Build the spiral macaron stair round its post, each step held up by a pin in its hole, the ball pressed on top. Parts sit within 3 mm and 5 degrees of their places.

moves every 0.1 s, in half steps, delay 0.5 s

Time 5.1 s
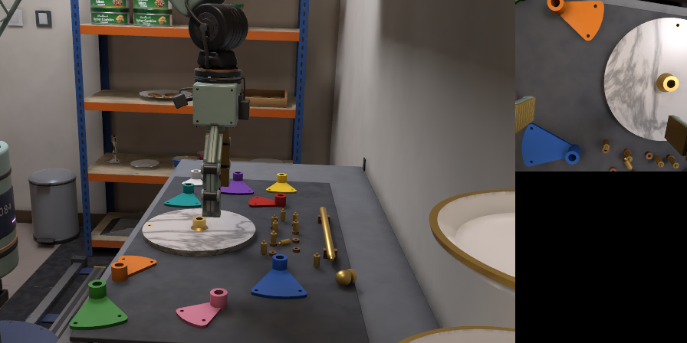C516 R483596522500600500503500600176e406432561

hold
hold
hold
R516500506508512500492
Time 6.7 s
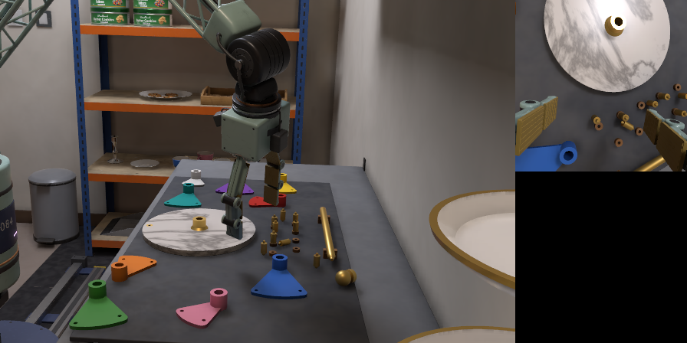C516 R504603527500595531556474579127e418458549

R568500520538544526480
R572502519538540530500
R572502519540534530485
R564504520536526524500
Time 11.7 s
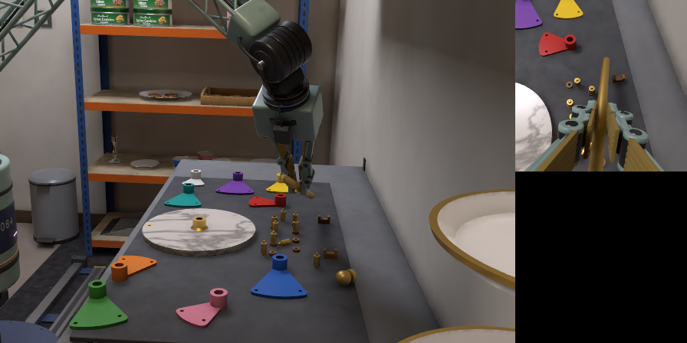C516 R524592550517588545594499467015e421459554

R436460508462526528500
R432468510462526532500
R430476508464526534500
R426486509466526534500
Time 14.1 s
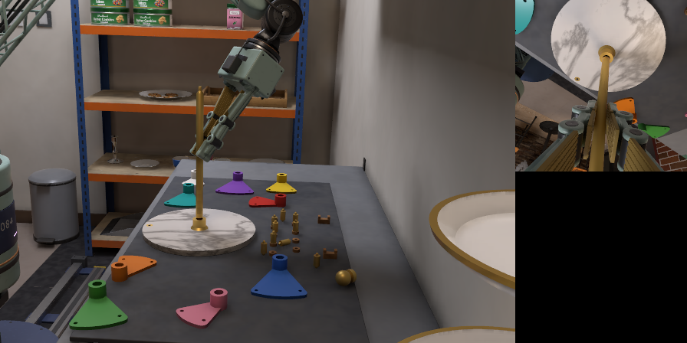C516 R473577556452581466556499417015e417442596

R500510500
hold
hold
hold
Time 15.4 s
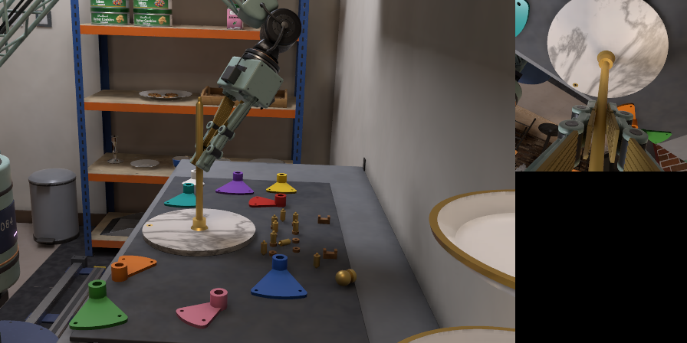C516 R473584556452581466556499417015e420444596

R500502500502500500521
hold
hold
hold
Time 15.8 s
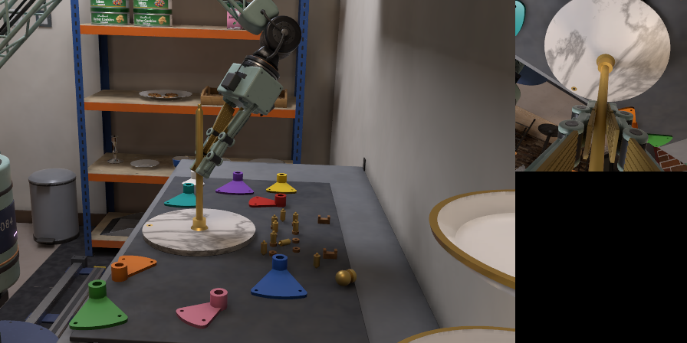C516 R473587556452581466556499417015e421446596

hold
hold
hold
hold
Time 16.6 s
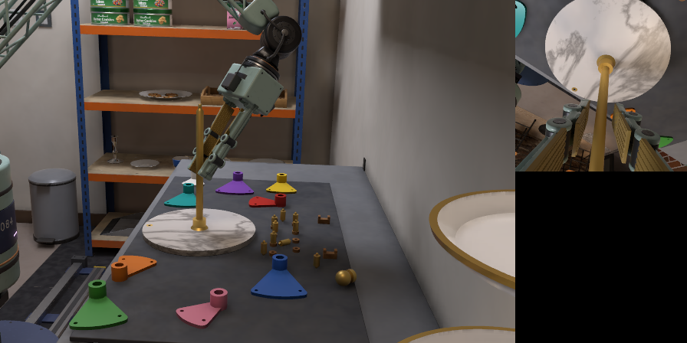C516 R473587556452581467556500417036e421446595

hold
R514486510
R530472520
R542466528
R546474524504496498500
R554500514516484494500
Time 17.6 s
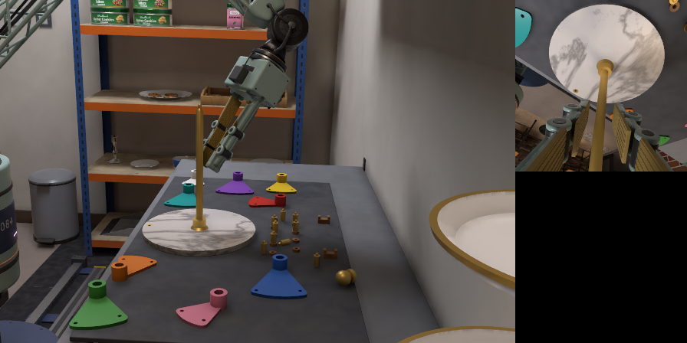C516 R479582559452582467556500417036e422446597

R566560488536450474500
R566560490534450472500
R564560490530450472500
R552550490522458474500
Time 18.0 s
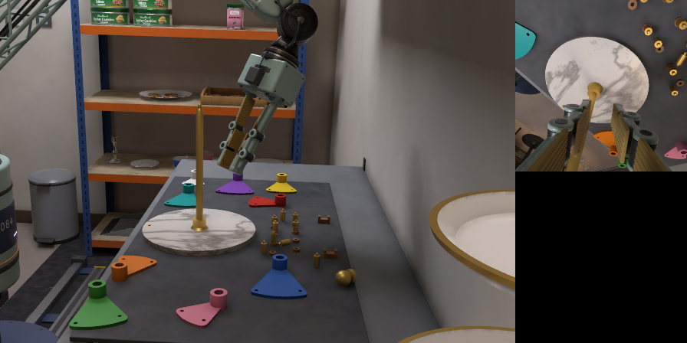C516 R491586561462589474569509429033e424448595

R540538492516468476497
R526522494512480482497
R516514496508488488500
hold
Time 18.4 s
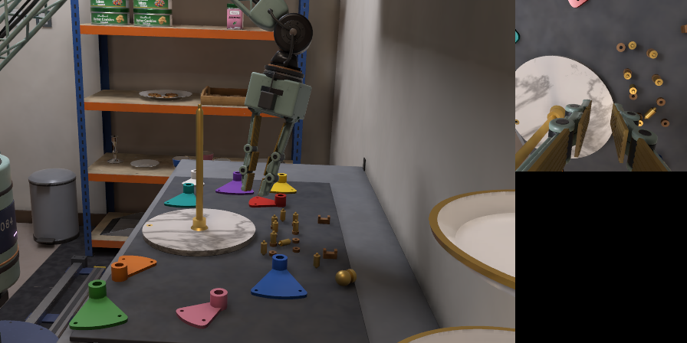C516 R505599559482598489591512460031e424450587

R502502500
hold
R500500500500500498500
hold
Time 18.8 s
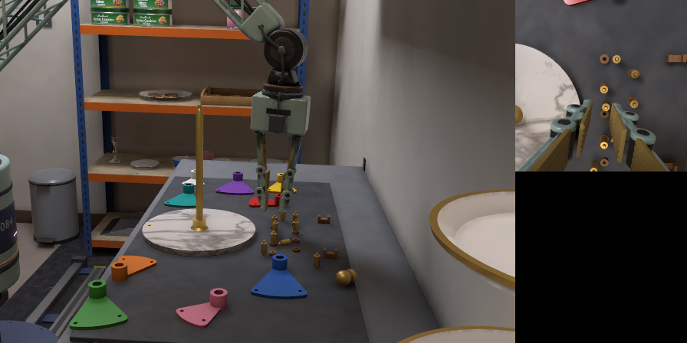C516 R514607558497600498599503484028e425452581

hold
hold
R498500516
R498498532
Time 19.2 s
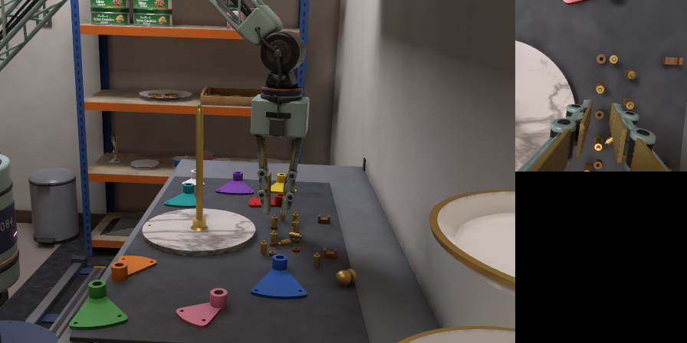C516 R515608557499600500599501486028e424452580

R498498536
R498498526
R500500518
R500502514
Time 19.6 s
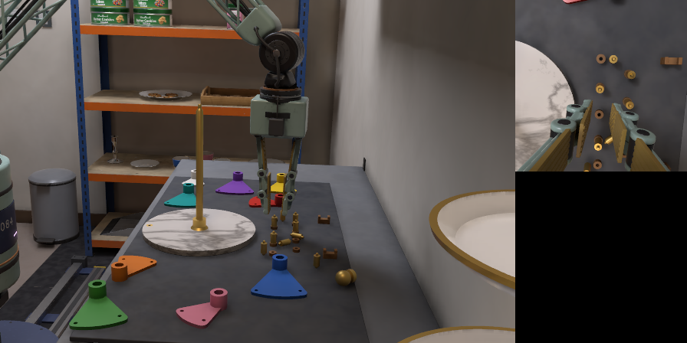C516 R515608557500600500599500486028e424451580

R500518508
R500532502
R500538500
R498532500
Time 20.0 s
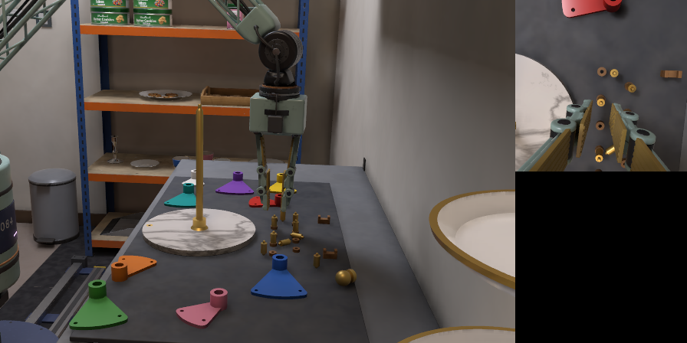C516 R514608563500600500599500486028e423450584

R498528500
R500528500
R500518500
R500506500
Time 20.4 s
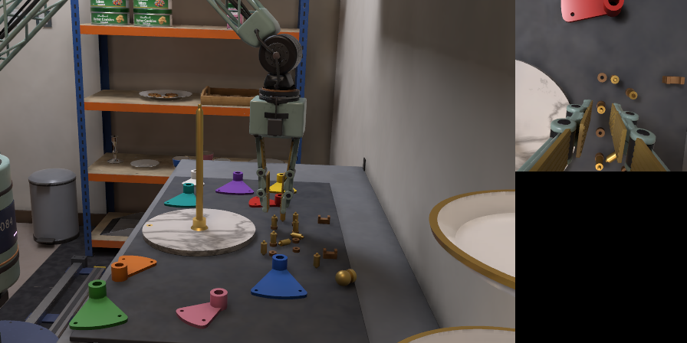C516 R514611565500600500599500486028e425452585

hold
R500500500500500500472
R500500500
hold
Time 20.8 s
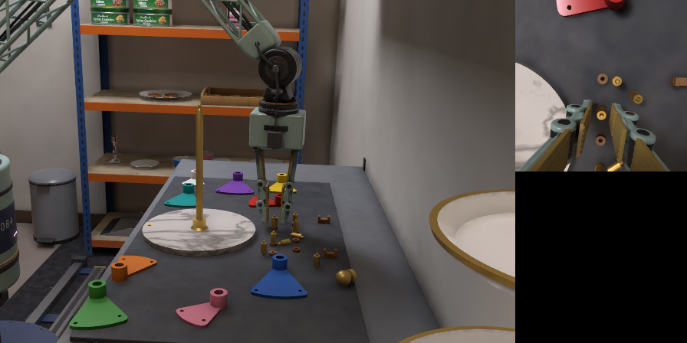C516 R514618565500600500599500486028e428455584

hold
hold
hold
hold
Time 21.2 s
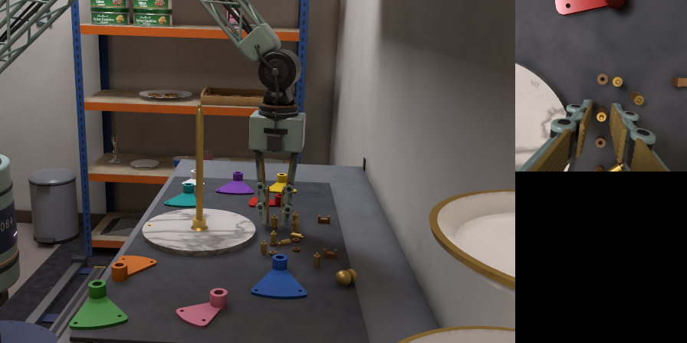C516 R514618565500600500599500486028e428455584

hold
R496478502
R488460506
R464454518
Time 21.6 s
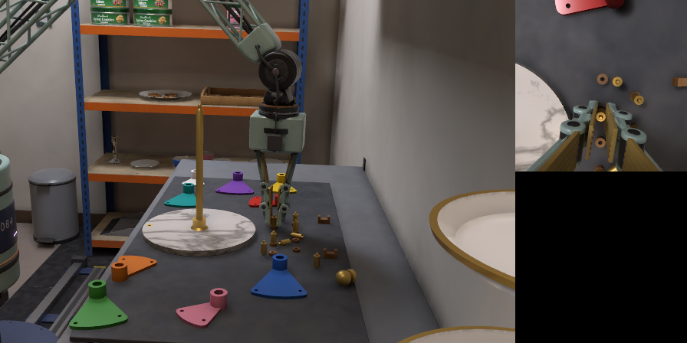C516 R514618565500600500599500486012e428455584

R442468532
R420480545
R410486549
R406492551
R404492553
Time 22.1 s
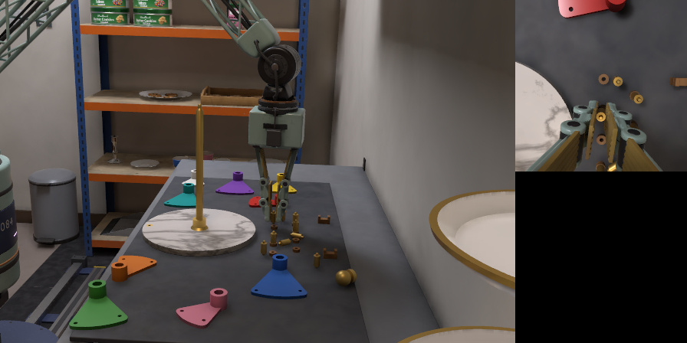C516 R513614566500600500599500486012e426452584

R404492551
R402492545
R400490531
R398490511
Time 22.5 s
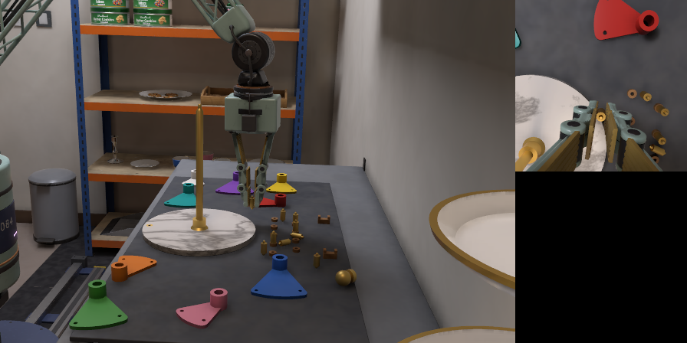C516 R498610574502600499599498486012e415441590

R402490479
R412492449
R425494425
R439494410
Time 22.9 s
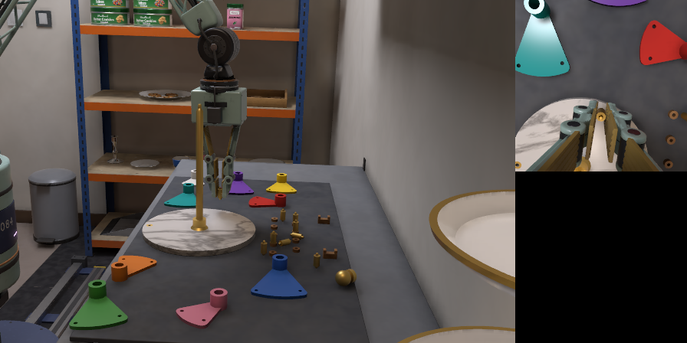C516 R478608584502600499599498486012e404431596

R447494404
R451496406
R461502422
R472508442
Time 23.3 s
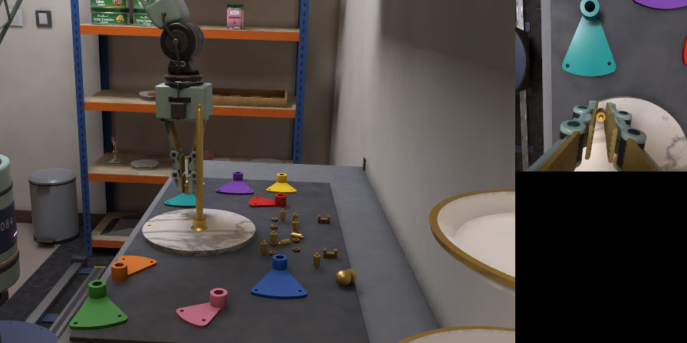C516 R458606581502600500599498486012e392423594

R486516468
R496518486
R502512496
hold
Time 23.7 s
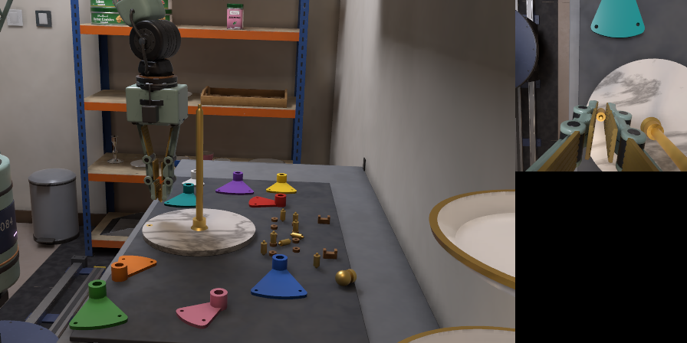C516 R446605563501600502599499486012e385421583

hold
R500500500
hold
R500508500
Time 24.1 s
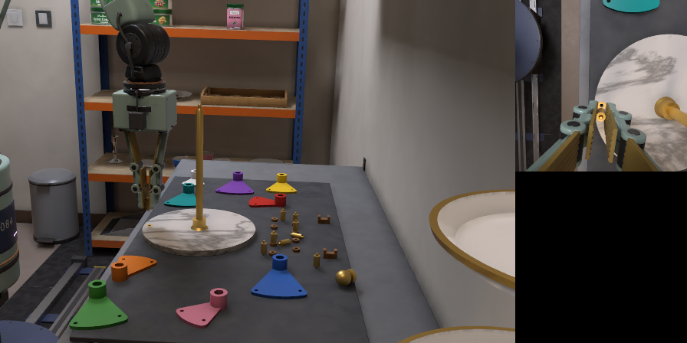C516 R442607555500600501599500486012e385422578

R502524500
R502534500
R500530502
R498522502
R500516502
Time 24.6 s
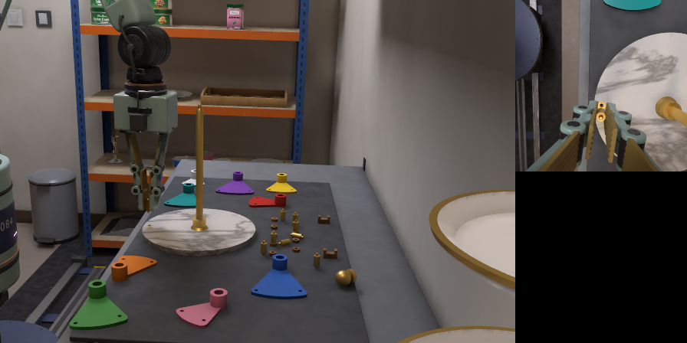C516 R442608555500600500599500486012e385422578

R500514500
R500510500
R500508500
hold
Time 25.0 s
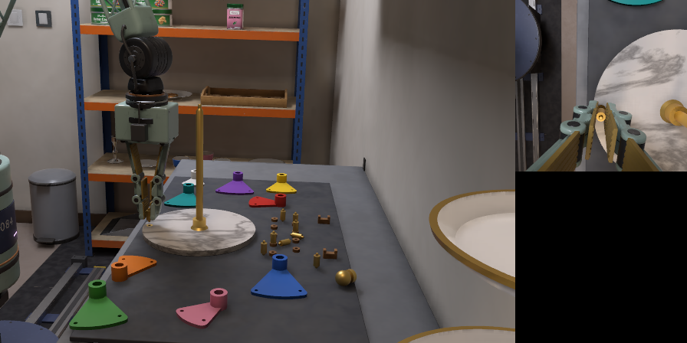C516 R443614555500600500599500486012e390425577

R500502500
hold
hold
R500500500500500500517
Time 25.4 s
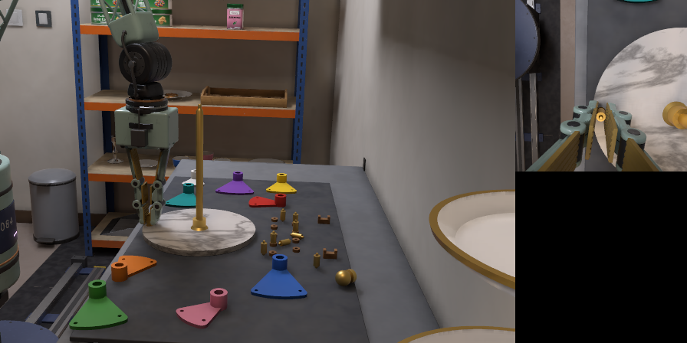C516 R443616555500600500599500486012e392427576

hold
hold
hold
hold
hold
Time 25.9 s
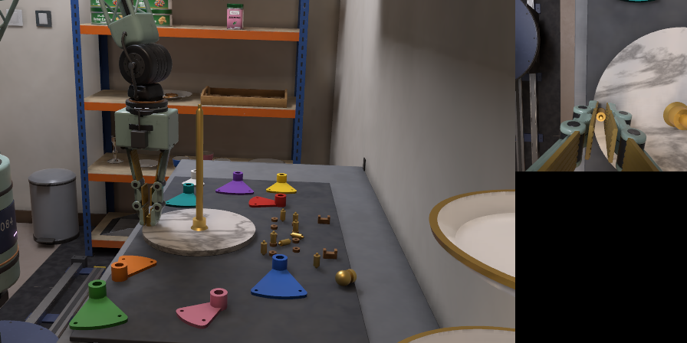C516 R443617555500600500599500486012e392427576

hold
hold
R500476500
R502454504500498500500
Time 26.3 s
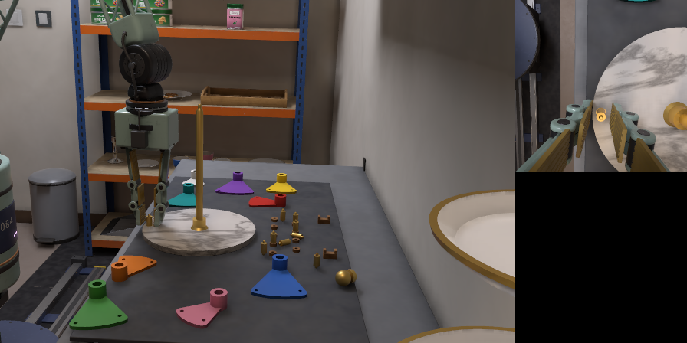C516 R443617555500600500599500486029e392427576

R506444522498492496500
R518458542498484494504
R529474572496474492500
R539490594494466490504
R543500608492462488500
R545498608492462488500
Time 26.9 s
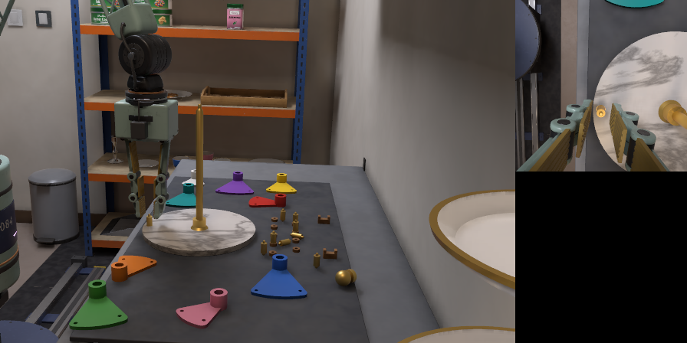C516 R443610556500600500599500487029e389425577

R545498608492460488500
R545498608492460488505
R543500608492460488500
R543500610492460488500
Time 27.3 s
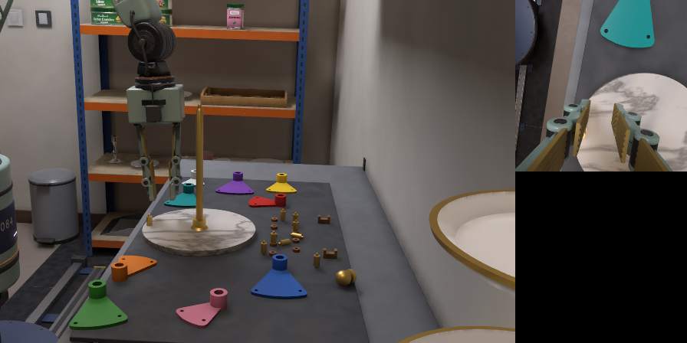C516 R449606572507600496600494507035e385420588

R543500608490462490500
R543500606490462490504
R543502606488462490500
R543502606488462490500
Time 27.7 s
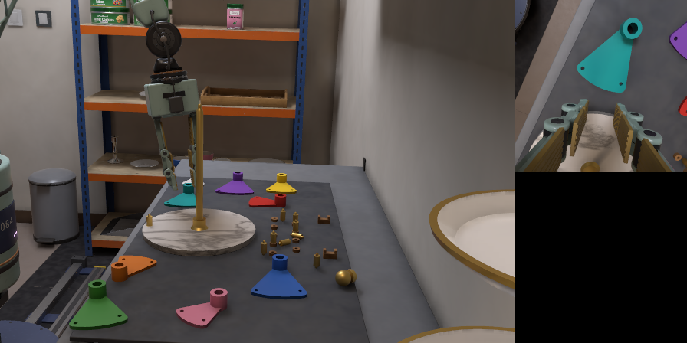C516 R458605594516598491593488535040e387420603

R543500608486462490500
R545498608484464490504
R547498610484464490500
R545498606484466492500
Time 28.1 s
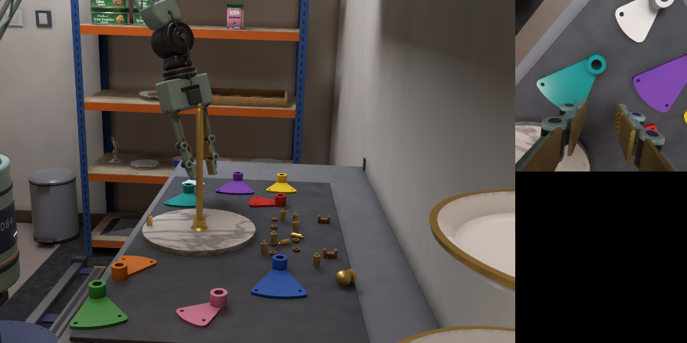C516 R467605616525596487579488560044e388421618

R539496590486472492500
R531496572490478492500
R522498546494486494500
R514498526498492496503
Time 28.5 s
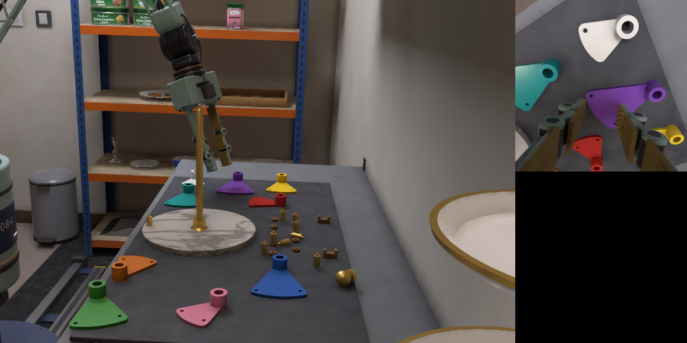C516 R476605638534592483560493580048e391424633

R508498512500496498503
hold
hold
hold
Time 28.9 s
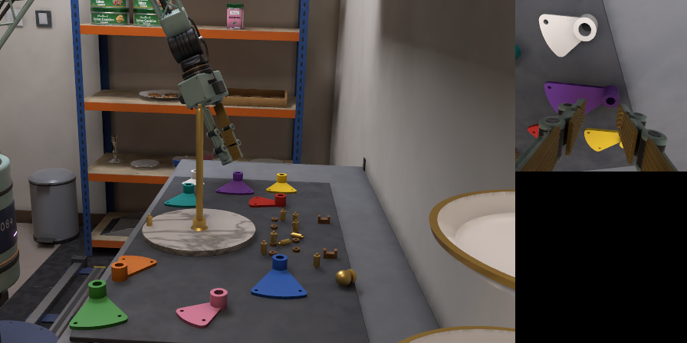C516 R483605656541589480544500590048e393428647

hold
hold
R504520498
R510540496
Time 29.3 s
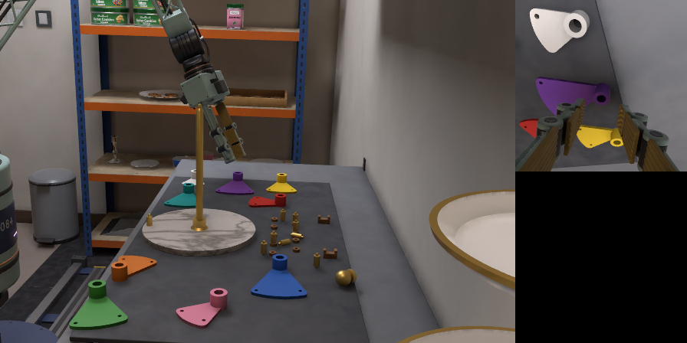C516 R485605658542588480542500591051e393429649

R512550494
R510540494
R508532496
R508530496
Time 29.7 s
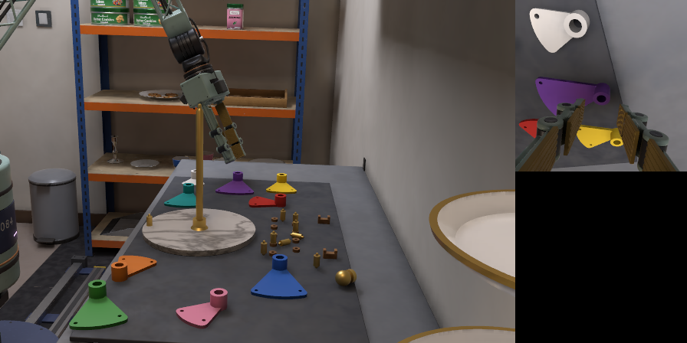C516 R485605658543588481542500591051e393429649

R504518498
hold
hold
R500498500500498500460
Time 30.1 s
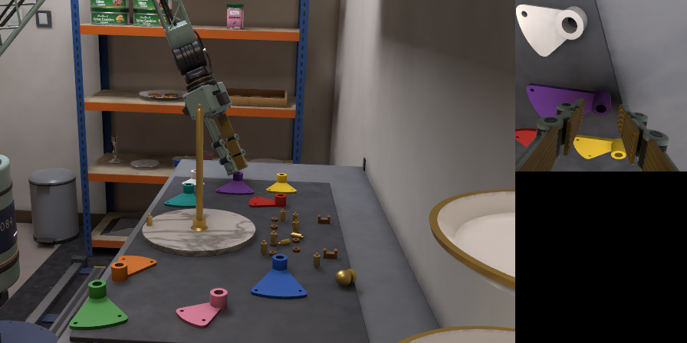C516 R487614657542588480542500591051e400434651

R500500500500498500460
R500500500500500500460
R500500500500500500461
hold
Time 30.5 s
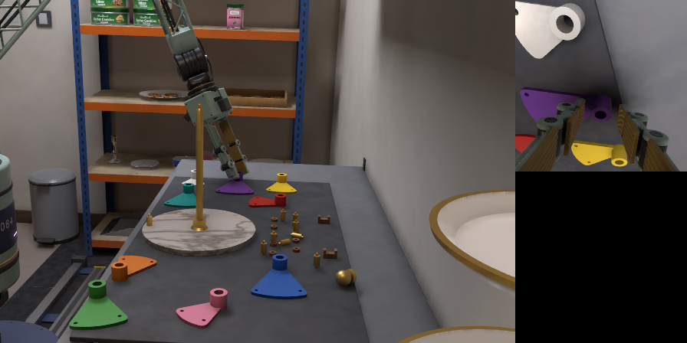C516 R487617657542588480542500591051e404437652

hold
hold
hold
R500478500
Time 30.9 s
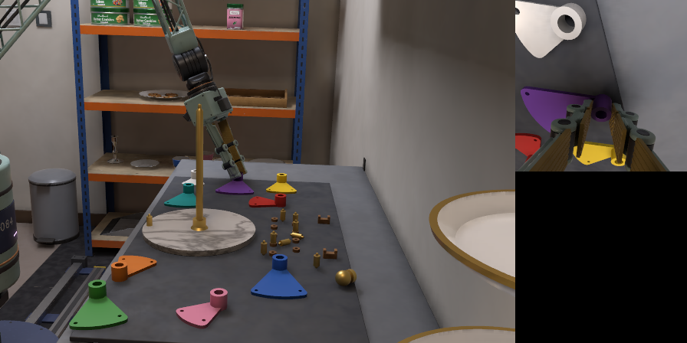C516 R487617657543588481541500591028e403437652

R498454498500502500500
R496436488500506500500
R496432474500510500500
R494424454500518500500
R490414438498524500500
R489412428498528502500
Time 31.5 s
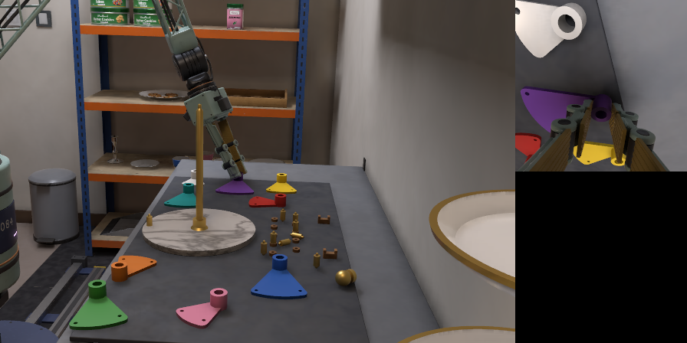C516 R488616657543588481541500591028e402436651

R489412426498530502500
R489412426498530500500
R487412426496530500500
R487412426496530500500
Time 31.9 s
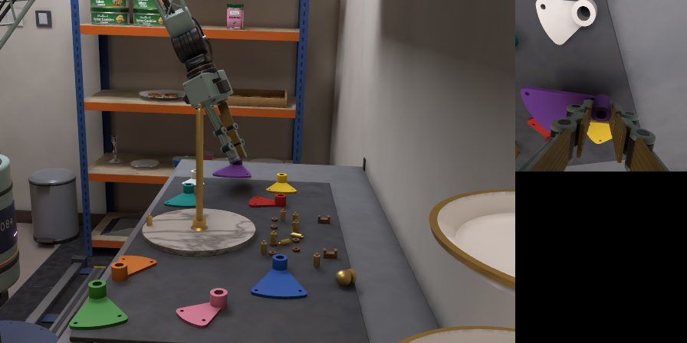C516 R487602651542588478548499588028e393428645

R489410426496530500500
R489412426496530502500
R489410424496530500500
R489414424496530500500
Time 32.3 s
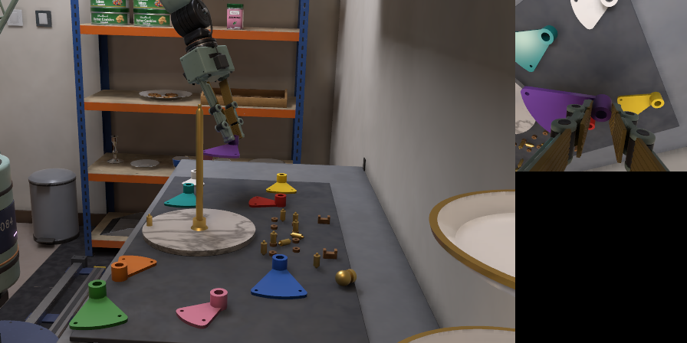C516 R484583637536589472564498577028e381419635

R489414422496530500500
R489422416494532502500
R487432408494532502500
R485444398494534500500
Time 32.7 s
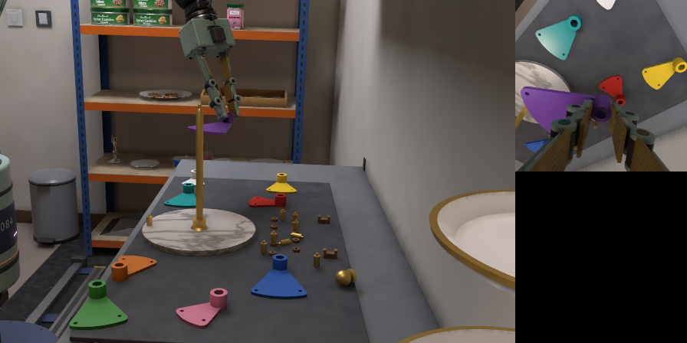C516 R482565622529589465578499562028e370413627

R483454392496534500500
R483472388496532500500
R483488384494532502500
R483500384494532500500
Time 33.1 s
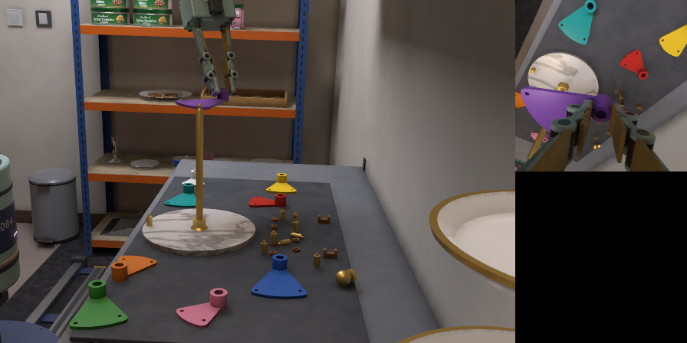C516 R479547606521589460590499544028e363409620

R483510388494530500500
R485512404494524500500
R489510426494518502500
R494506452494512502500
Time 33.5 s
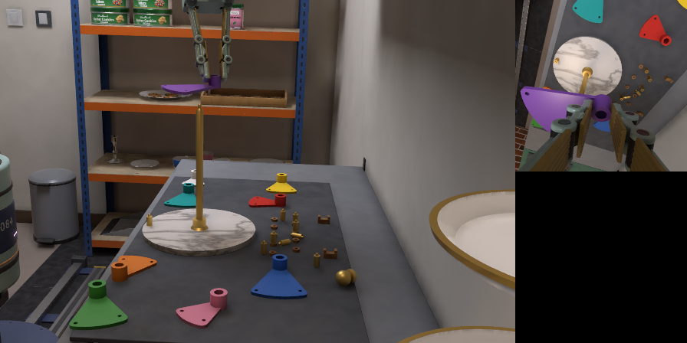C516 R476538585511590457597499523028e361408614

R496506470496508500500
R498504486
hold
hold
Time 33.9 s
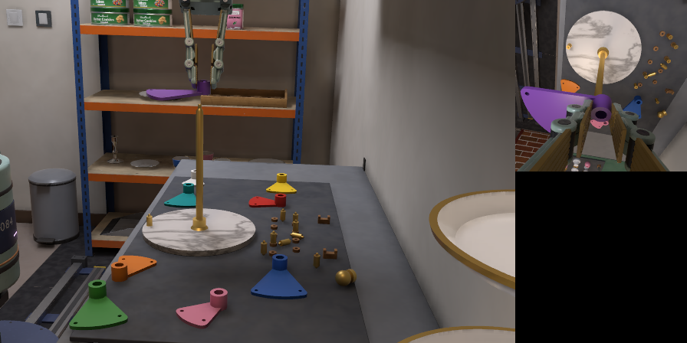C516 R472539563502589455600499503028e366410606

R502510500
R502524500498500502500
R502532500
R500532502
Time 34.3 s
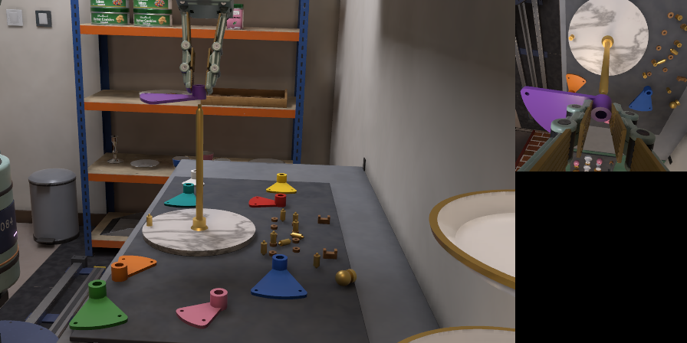C516 R471540555498589454600500496028e368411604

R498540500
R500556500
R500572500
R500584500
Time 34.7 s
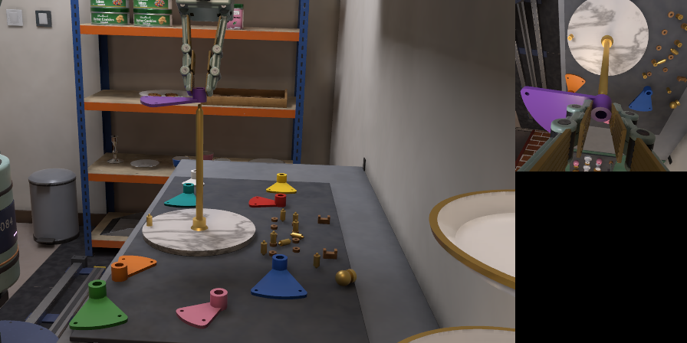C516 R471542555498588453600500496028e369412604

R500590500
R500590500
R498590502
R498590500
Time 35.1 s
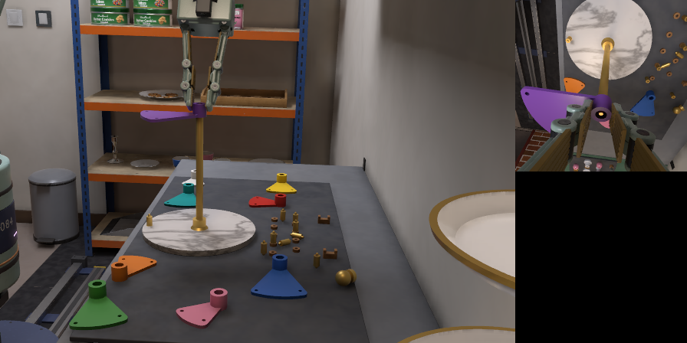C516 R471551555498588452600501496028e374414604

R500590500
R500590500
R500590502
R500588502
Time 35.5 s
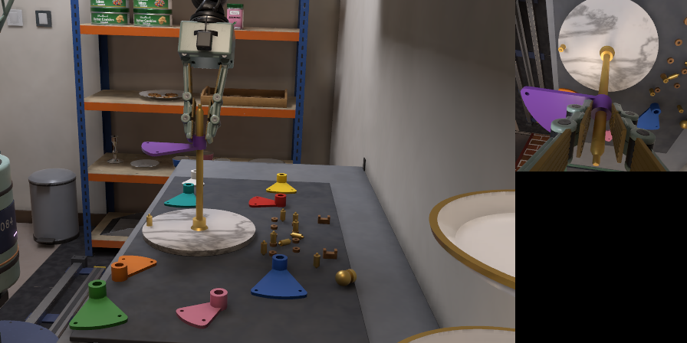C516 R472569555497588452600501496028e384419603

R500578502
R500562500
R498542500
R498522500
